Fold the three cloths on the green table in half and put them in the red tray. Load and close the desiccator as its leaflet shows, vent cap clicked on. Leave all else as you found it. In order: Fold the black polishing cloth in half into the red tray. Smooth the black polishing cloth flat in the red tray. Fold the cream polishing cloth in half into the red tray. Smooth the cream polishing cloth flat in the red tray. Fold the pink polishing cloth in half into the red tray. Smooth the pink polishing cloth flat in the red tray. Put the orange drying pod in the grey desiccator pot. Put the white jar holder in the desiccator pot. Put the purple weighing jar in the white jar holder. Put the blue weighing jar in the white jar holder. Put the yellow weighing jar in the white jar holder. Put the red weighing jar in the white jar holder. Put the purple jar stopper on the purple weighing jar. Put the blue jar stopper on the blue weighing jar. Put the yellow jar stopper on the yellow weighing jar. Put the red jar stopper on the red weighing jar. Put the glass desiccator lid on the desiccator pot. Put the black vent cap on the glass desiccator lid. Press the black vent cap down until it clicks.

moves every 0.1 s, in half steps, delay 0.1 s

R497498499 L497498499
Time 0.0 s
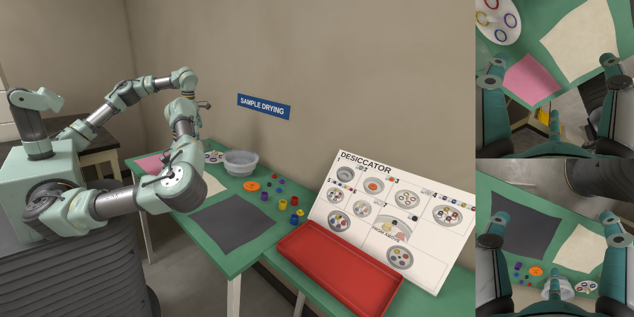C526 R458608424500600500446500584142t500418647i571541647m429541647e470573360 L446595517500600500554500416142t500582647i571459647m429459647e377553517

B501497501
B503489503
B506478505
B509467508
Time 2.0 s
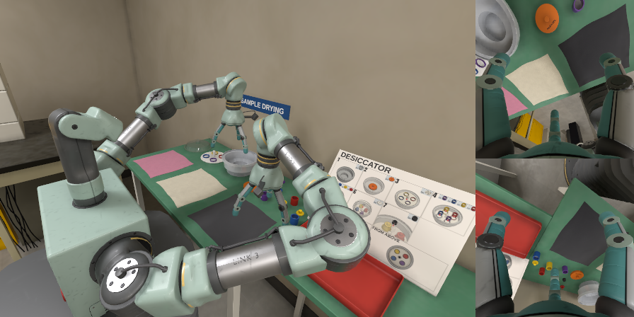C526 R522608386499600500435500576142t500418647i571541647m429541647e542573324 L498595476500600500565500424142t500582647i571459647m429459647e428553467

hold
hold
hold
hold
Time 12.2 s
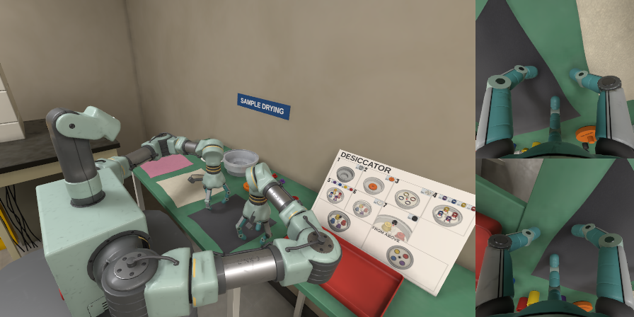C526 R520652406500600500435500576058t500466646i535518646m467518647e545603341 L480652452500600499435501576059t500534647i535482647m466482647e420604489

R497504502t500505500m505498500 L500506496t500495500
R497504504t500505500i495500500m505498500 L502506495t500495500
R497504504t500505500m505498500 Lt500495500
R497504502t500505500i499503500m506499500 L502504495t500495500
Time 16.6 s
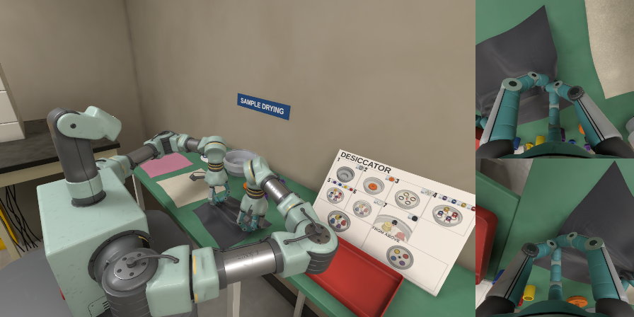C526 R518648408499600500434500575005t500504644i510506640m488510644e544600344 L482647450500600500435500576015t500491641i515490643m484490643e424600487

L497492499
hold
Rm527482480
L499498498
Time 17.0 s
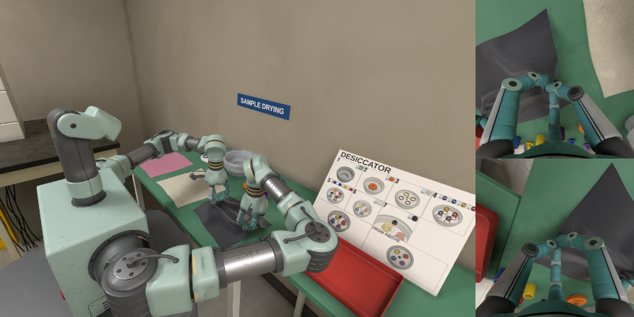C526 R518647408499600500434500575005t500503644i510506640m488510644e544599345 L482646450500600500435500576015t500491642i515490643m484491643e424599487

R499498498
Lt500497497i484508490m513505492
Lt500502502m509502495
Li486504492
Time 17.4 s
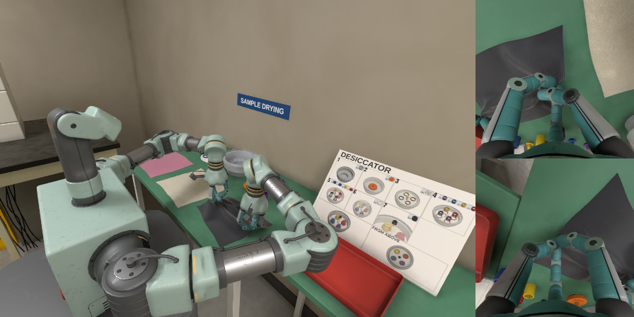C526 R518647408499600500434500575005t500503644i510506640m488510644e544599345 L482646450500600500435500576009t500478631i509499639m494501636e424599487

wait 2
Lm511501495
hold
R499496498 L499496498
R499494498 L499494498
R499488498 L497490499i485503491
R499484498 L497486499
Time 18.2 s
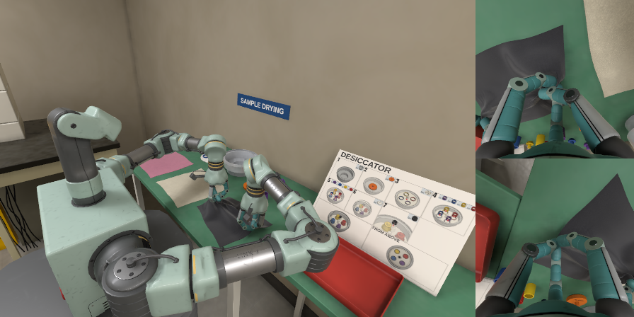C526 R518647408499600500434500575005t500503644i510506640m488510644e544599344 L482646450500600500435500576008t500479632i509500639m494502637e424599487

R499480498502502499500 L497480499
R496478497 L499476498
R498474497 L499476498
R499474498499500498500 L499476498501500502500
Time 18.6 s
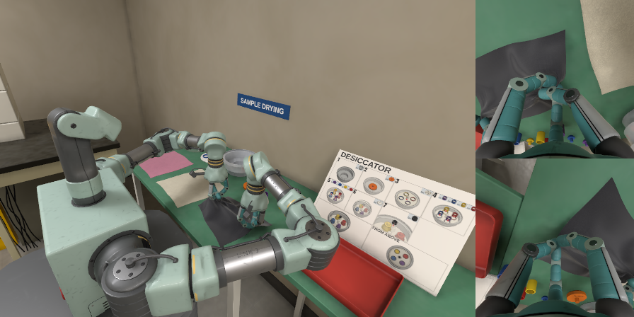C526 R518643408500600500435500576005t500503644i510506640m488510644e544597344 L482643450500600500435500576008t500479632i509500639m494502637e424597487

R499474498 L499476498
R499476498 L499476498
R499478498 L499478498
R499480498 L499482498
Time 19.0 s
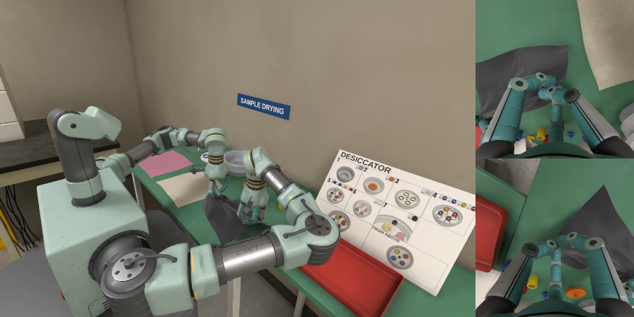C526 R518639408500600500435500576005t500503644i510506640m488510644e543594345 L482639450499600500435499576008t500479632i509500639m494502637e425594486

R499486498500502500500 L497486499
R499490498 L497492499
hold
hold
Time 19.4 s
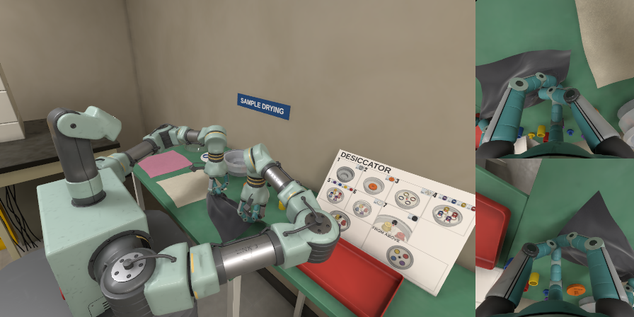C526 R518637408500600500435500576005t500503644i510506640m488510644e543592345 L482637450499600500435499576008t500479632i509500639m494502637e424593486

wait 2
R499496498 L499494498
R499492498 L497492499
R499486498 L497484499
R498478497 L497480499
R498472497 L497470499
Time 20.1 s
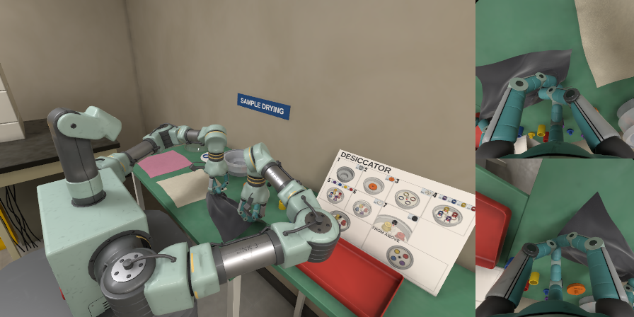C526 R518636408500600500435500576005t500503644i510506640m488510644e543592345 L482636450499600500435499576008t500479632i509500639m494502637e424592486

R498466497 L497466499
R501464497 L497462499
R501460497 L498462501
R500462496 L497460502
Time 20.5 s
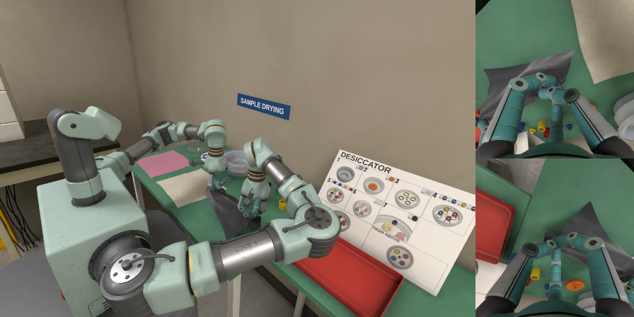C526 R518631408500600500435500576005t500503644i510506640m488510644e543588344 L482631450499600500435499576008t500479632i509500639m494502637e424588486

R498460497 L496462500
R498462497502498499500 L496460500
R499462498 L497462499
R501462497 L496460500501500497500
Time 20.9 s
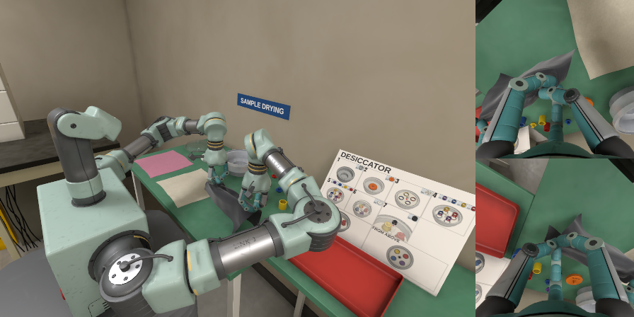C526 R518625408500600500435500576005t500503644i510506640m488510644e542583344 L482625450499600500435499576008t500479632i509500639m494502637e424583485

R501462497 L496464500
R500466496 L496466500
R498472497 L497472499
R499480498 L497480499
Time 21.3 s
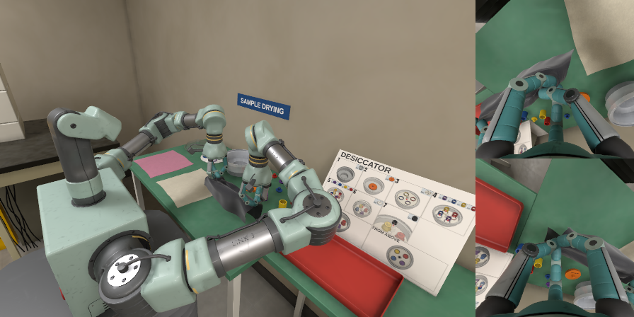C526 R519618407501600500435500576005t500503644i510506640m488510644e541579344 L481618451500600500435500576008t500479632i509500639m494502637e423579484

R499486498 L500486500
hold
L497496499
hold
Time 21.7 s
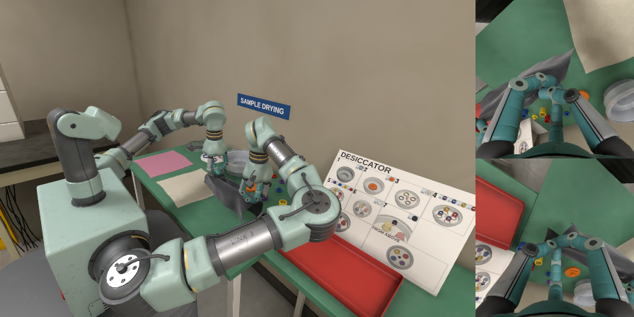C526 R519616407501600500435500576005t500503644i510506640m488510644e540577343 L482616451500600500435500576008t500479632i509500639m494502637e423577483

hold
hold
hold
L499498498
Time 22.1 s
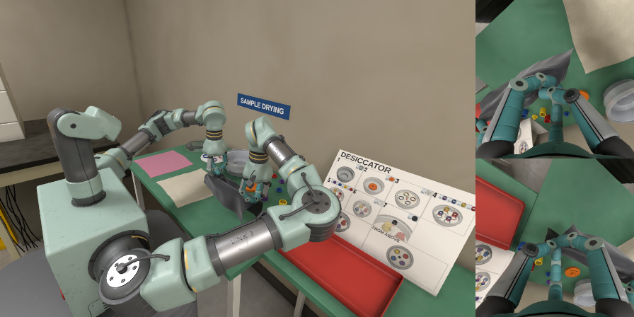C526 R519616407501600500435500576005t500503644i510506640m488510644e540577343 L481616451500600500435500576008t500479632i509500639m494502637e423577483

hold
hold
hold
hold
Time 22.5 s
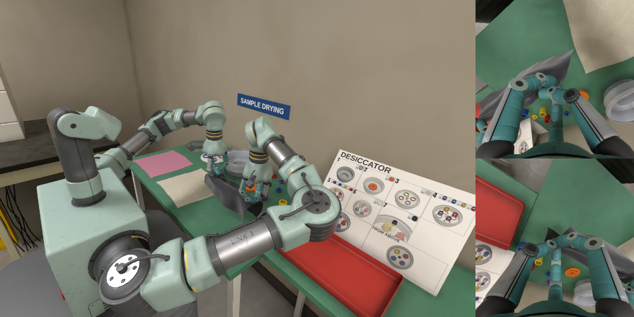C526 R519616407501600500435500576005t500503644i510506640m488510644e540577343 L482616451500600500435500576008t500479632i509500639m494502637e423577483

hold
hold
R500496500 L500496500
R504494503502500499500 L504492503502502499500
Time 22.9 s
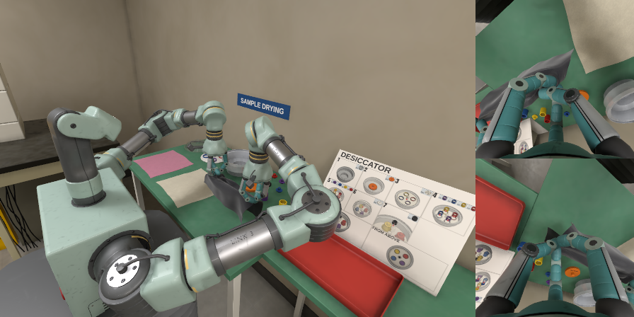C526 R519616407501600500435500576005t500503644i510506640m488510644e540577343 L482616451500600500435500576008t500479632i509500639m494502637e423577483

R509488509503500496500 L509488509504502495500
R514484513506500494500 L514484513506500494500
R520478519509500491500 L521480518509500491500
R524476523510500490500 L525476520510500490500
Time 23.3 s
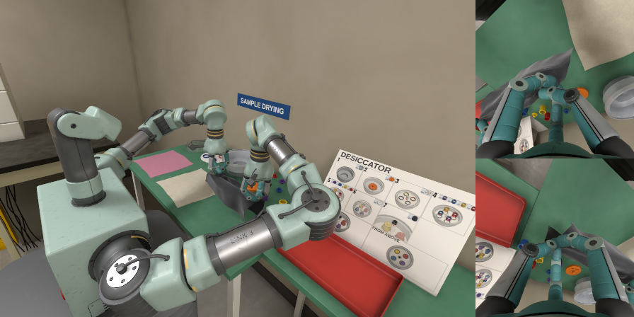C526 R520615409502600502435500576005t500503644i510506640m488510644e540576344 L483615452502600502435500576008t500479632i509500639m494502637e423576483

R524476523509500488500 L525476520510500490500
R520480519509502491500 L520478516509500491500
R512484514505502493500 L515484510
R507490508504500495500 L508488507503500496500
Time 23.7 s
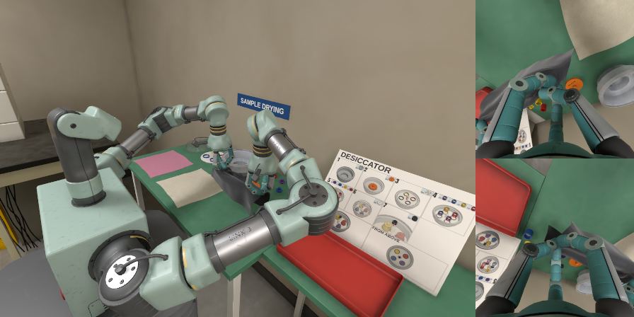C526 R525611413508599507435500576005t500503644i510506640m488510644e539573344 L488611456508599508435499576008t500479632i509500639m494502637e423573482

R502492503 L504494503501500497500
R500496500
hold
R499498498
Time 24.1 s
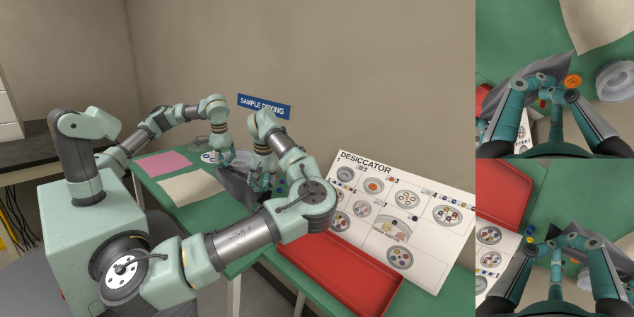C526 R526610414510599509435500576005t500503644i510506640m488510644e538572345 L490610457510599509435500576008t500479632i509500639m494502637e424572481

hold
hold
B500498500
B500490500
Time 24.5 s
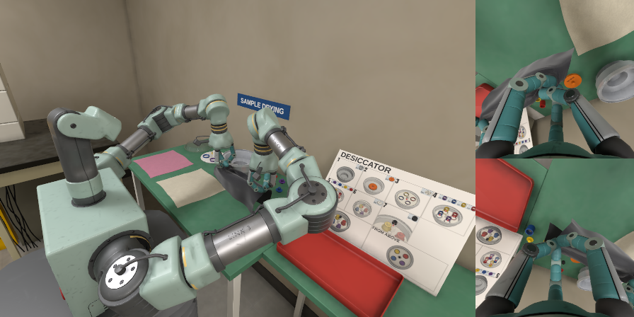C526 R526610414510599509435500576005t500503644i510506640m488510644e538572345 L490610457510599509435500576008t500479632i509500639m494502637e423572481

B500477500
B500463501
B501451501
B501442501
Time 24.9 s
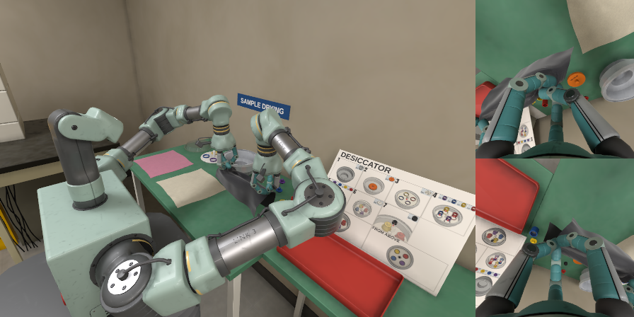C526 R530610409511599508435501576005t500503644i510506640m488510644e544572338 L494610452511599508435501576008t500479632i509500639m494502637e429572475

B501436501
B501434501
B501435501
B500440501
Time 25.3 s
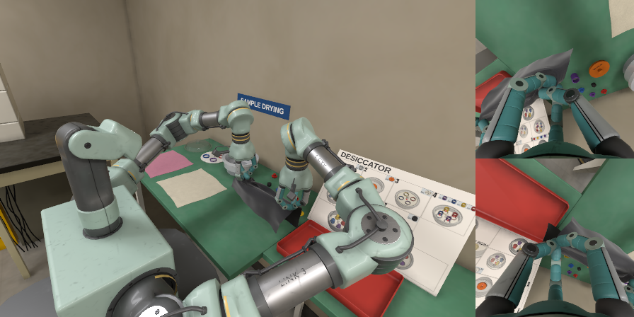C526 R548610389510599509435500576005t500503644i510506640m488510644e560572320 L511610432510599509435500576008t500479632i509500639m494502637e445572456

B500447501
B500457500
B501469500
L494498506 B500483500
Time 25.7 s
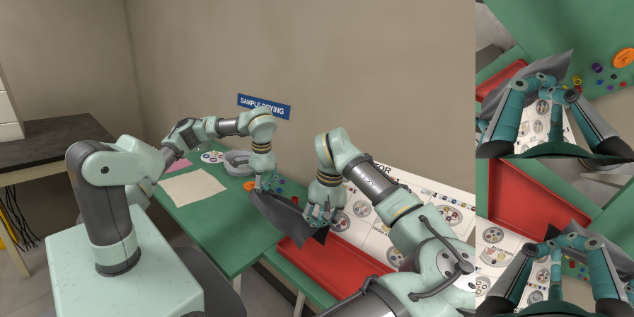C526 R563610372510599509434499575005t500503644i510506640m488510644e575572304 L526610415510599509435500576008t500479632i509500639m494502637e459572440

B501490500
B504486500
B509472501
B513457500
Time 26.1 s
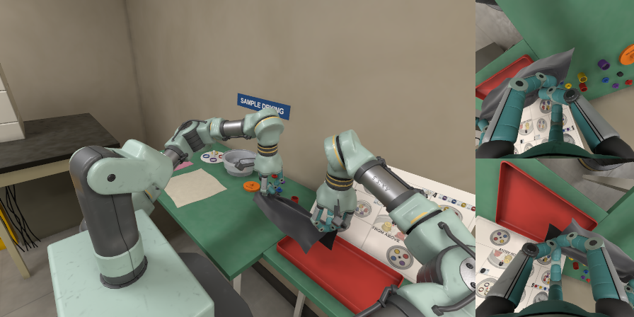C526 R565609370511599509434501575005t500503644i510506640m488510644e579572300 L529610412511599508435501576008t500479632i509500639m494502637e463572435

B516446500
B517442499
B517444500
B515451500
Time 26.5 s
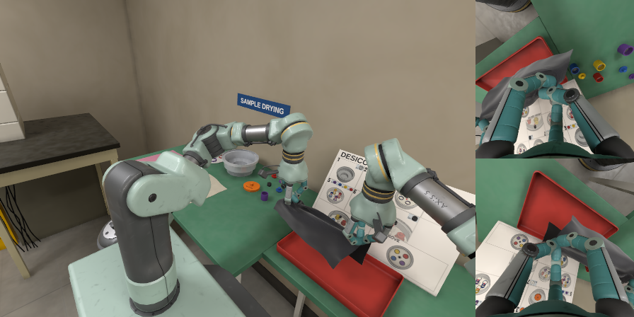C526 R585610357510599509434499576005t500503644i510506640m488510644e597573287 L549610399510599509435500576008t500479632i509500639m494502637e482572423

B511463500
B507477500
hold
hold
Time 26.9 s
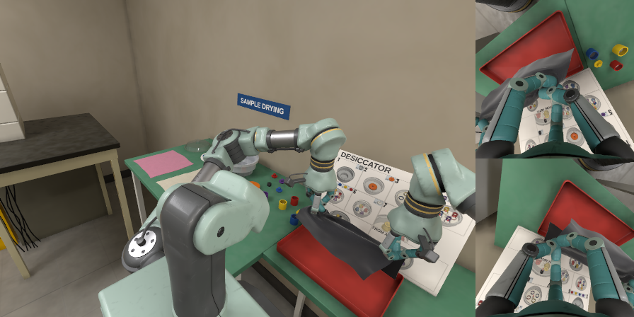C526 R599610348510599509434499576005t500503644i510506640m488510644e611572279 L563610390510599509435500576008t500479632i509500639m494502637e495572415

hold
hold
hold
hold
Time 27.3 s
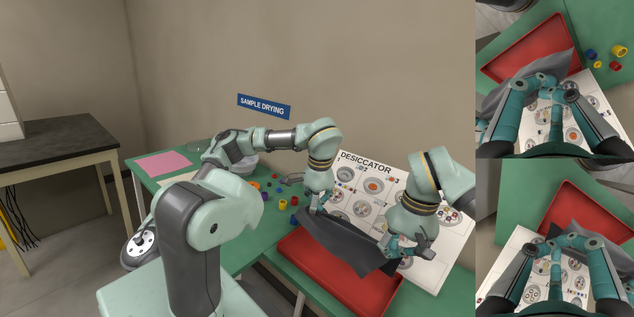C526 R598610349511599509434500575005t500503644i510506640m488510644e611572279 L561610391511599508435501576008t500479632i509500639m494502637e495572415

hold
hold
hold
hold
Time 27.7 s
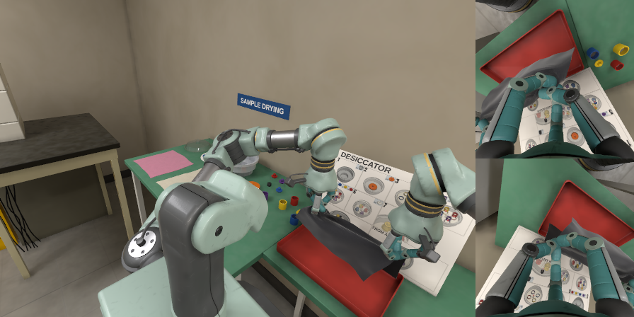C526 R599610348510599509434500575005t500503644i510506640m488510644e611572279 L562610391510599509435500576008t500479632i509500639m494502637e496572415

hold
hold
L499498498
hold
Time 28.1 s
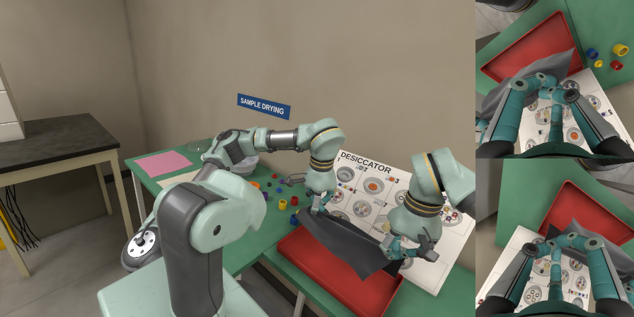C526 R599610348510599509434500575005t500503644i510506640m488510644e611572279 L562610391510599509435500576008t500479632i509500639m494502637e496572415

hold
hold
hold
hold
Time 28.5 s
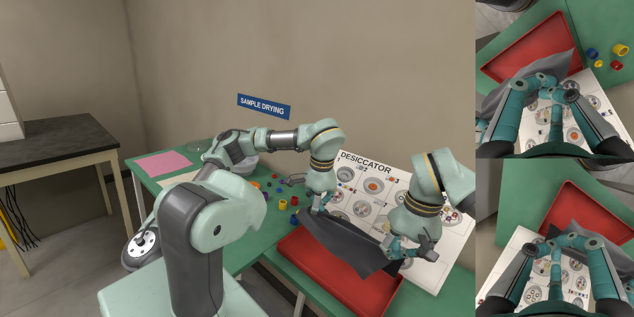C526 R599610348510599509434500575005t500503644i510506640m488510644e611572279 L562610391510599509435500576008t500479632i509500639m494502637e496572415

hold
hold
R503498501 L502498499
R506500503 L506500503
R516502507 L514502508
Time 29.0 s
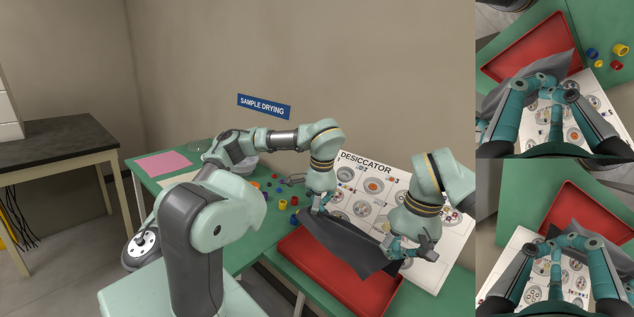C526 R599610348510599509434500575005t500503644i510506640m488510644e611572279 L562610391510599509435500576008t500479632i509500639m494502637e496572415

R522506511 L523504512
R532508516 L533508518
R539510521 L541510520
R546508525 L546510525
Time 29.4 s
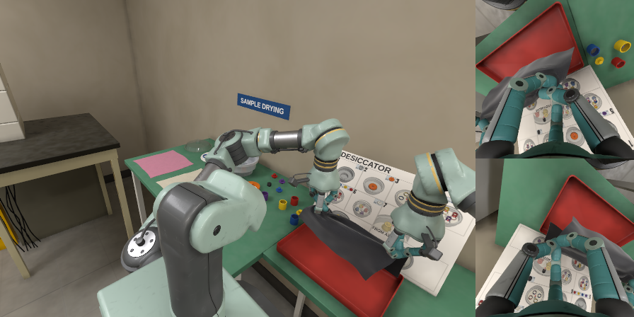C526 R603611350510599509434500575005t500503644i510506640m488510644e611573280 L566611393510599508435500576008t500479632i509500639m494502637e498573414

R548508524 L546510525
R548510524 L546510525
R545510523 L544512526
R543514524501502497500 L543512524
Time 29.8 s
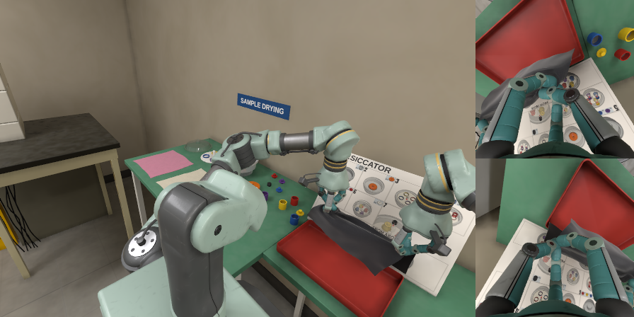C526 R611613355510599509434500575005t500503644i510506640m488510644e611574282 L575613397510599508435500576008t500479632i509500639m494502637e504574411

R539516521 L539518521502500499500
R527518515 L528520514
R516518507 L516520507
R505520502 L504518503501500497500
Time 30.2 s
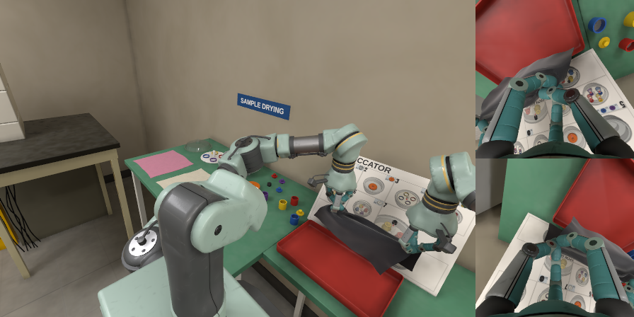C526 R619616359511599509435500576005t500503644i510506640m488510644e610576285 L582617401510599509435500576008t500479632i509500639m494502637e509575408

R500520500 L500518500
R497520499 L497520499
R496520500 L496520500
R494520501 L492520502
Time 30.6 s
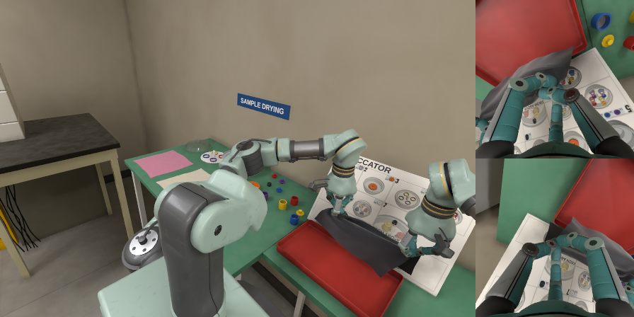C526 R620620359511599509435500576005t500503644i510506640m488510644e611578286 L583620402511599509435500576008t500479632i509500639m494502637e509578409

R490516503 L489518504
R486514503 L485516506
R482514505 L483512507
R482514508 L482512508
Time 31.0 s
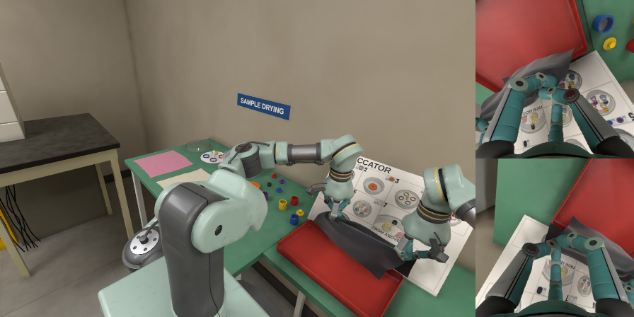C526 R619624360511599509435500576005t500503644i510506640m488510644e612581286 L582624403511599509435500576008t500479632i509500639m494502637e508581411

R482512508 L483512507
R482512508 L483514507
R483512507 L483512507
R483512507 L481512506
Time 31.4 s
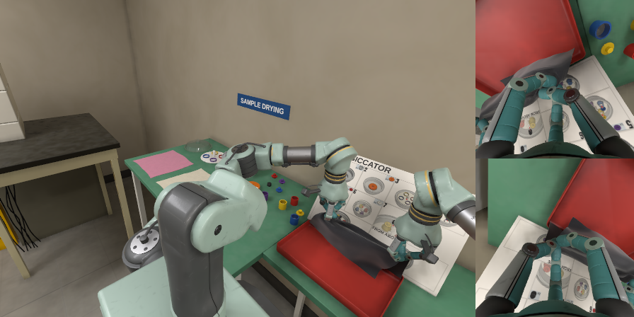C526 R616627362511599509435500576005t500503644i510506640m488510644e612583287 L579627404511599509435500576008t500479632i509500639m494502637e505583413

R483512507 L482512508
R481512506 L482512508
R483512507 L483512507
R485510506 L485510506
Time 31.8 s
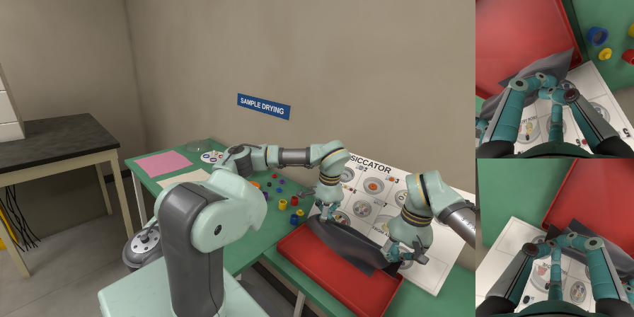C526 R613629363511599509435500576005t500503644i510506640m488510644e611584289 L577630406511599509435500576008t500479632i509500639m494502637e502585415

R489508504 L487508505
R492506502 L490506503
R494504501
hold
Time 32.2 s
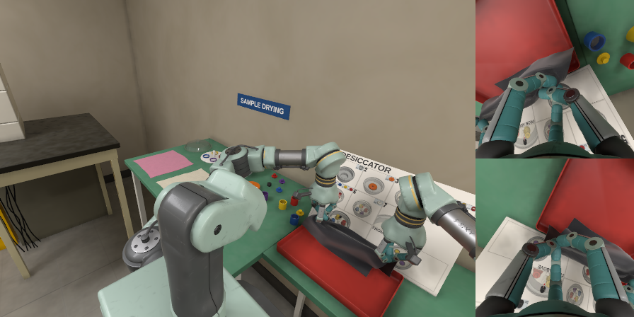C526 R611631365511599509435500576005t500503644i510506640m488510644e611586290 L574632407511599509435500576008t500479632i509500639m494502637e500586417

R496498497
hold
hold
hold
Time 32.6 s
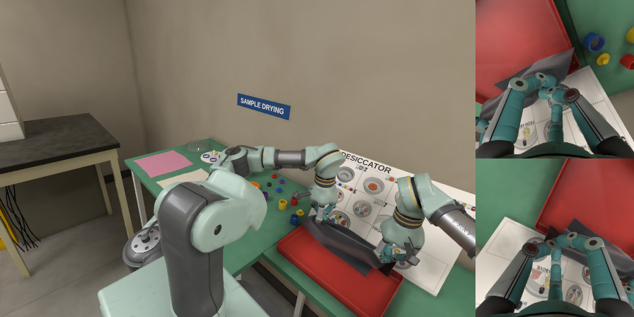C526 R611632365511599509435500576005t500503644i510506640m488510644e611586290 L574632407511599509435500576008t500479632i509500639m494502637e500587417

hold
hold
R498492497 L496494497
R498486497 L495486496
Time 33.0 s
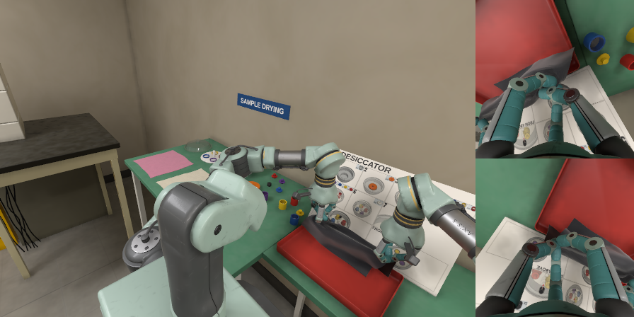C526 R611632365511599509435500576005t500503644i510506640m488510644e611586290 L574632407511599509435500576008t500479632i509500639m494502637e500587417

R494474494499500503500 L494474494499500503500
R493464492 L493464492
R490450490 L490450490
R488440486499500503500 L486440487498500501500
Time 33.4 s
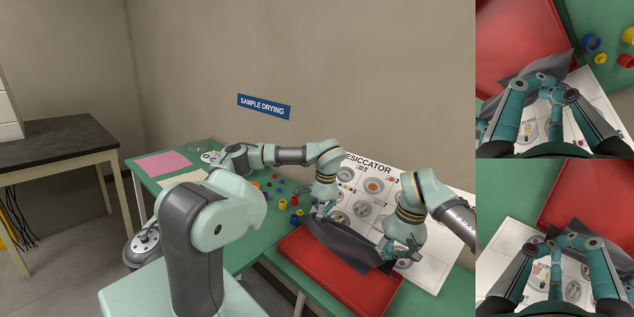C526 R610628364510599509435500576005t500503644i510506640m488510644e611584290 L574628407510599509435500576008t500479632i509500639m494502637e500584416

R483436482497500504500 L480434481497500504500
R477436476497500504500 L476436477497500504500
R467446470496498505500 L469446469496500505500
R461456462496500505500 L462456464496500505500
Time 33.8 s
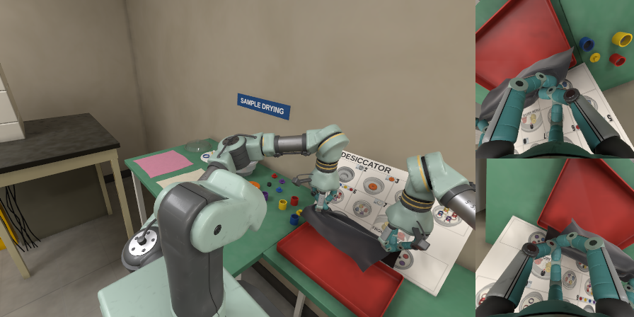C526 R607617361508599507435500576005t500503644i510506640m488510644e609577289 L570617403508599507435500576008t500479632i509500639m494502637e499577415

R453468457494500506500 L454468459494500506500
R451478454494500506500 L450478455495500507500
R449484453494500506500 L447484454
R449488453496500505500 L447488454496500505500
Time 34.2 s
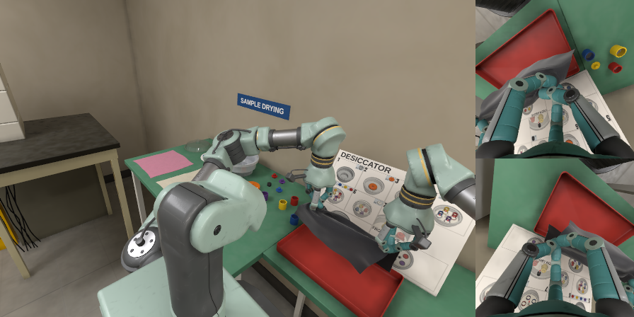C526 R599612354505600504435500576005t500503644i510506640m488510644e609572285 L562612396505600504435500576008t500479632i509500639m494502637e496572415

R449488453496500505500 L447486454496500505500
R450486455497500506500 L448488456494500506500
R454488459497500506500 L454488459494500506500
R463490466496500505500 L463490466496500505500
